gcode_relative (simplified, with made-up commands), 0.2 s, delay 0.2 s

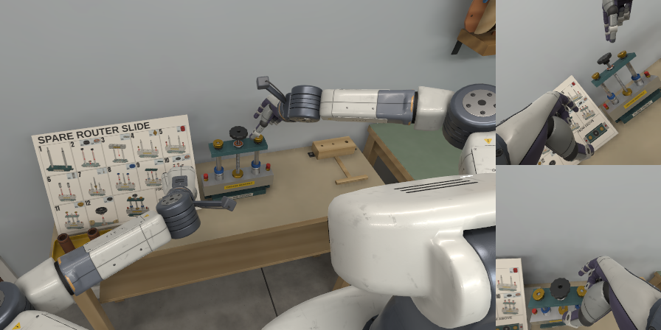R 703 -37 296, 23 48 -85, 92 -39 2, 51, tips 15 2 124, 15 92 125, 7 43 74, -10 41 63, -22 40 58. L 584 170 208, 43 -5 -90, -90 9 -43, 46, tips 15 -5 125, 15 -88 125, 6 -43 74, -10 -40 66, -21 -39 59. Base. Camera -32 203 890, 69 -21 -70, -26 -97 4

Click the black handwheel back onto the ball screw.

T1 G91 G1 X-27.1 Y-33.4 Z-0.4 A-4.3 B1.5 C5.6 S51.1
T1 M100 (little) 0.9 -0.2 1.2
T2 G91 G1 X-3.2 Y3.2 Z3.4 A0.0 B0.0 C0.0 S45.9
